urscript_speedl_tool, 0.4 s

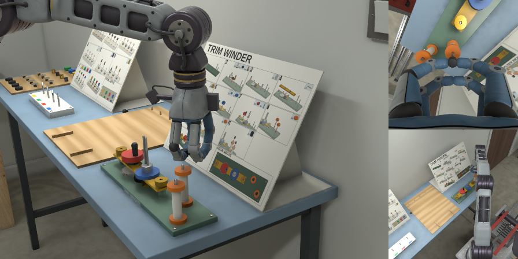R -18 400 907, 0 100 0, 32 -1 95, 10, tips 19 -14 130, 18 13 131, -18 6 127, -18 -6 127. Base. Camera 1335, -2 35 94, 100 4 0

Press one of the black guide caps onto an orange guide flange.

speedl(in_tool([0.009, -0.001, 0.038, 0.00, 0.00, 0.00]), a=5)
rq_move(255)
set_thumb([0.000, 0.000, 0.000])
set_index([0.003, -0.003, -0.003])
set_middle([0.000, 0.000, 0.000])
set_ring([0.000, 0.000, 0.000])
set_base([0.000, 0.000, 0.000])
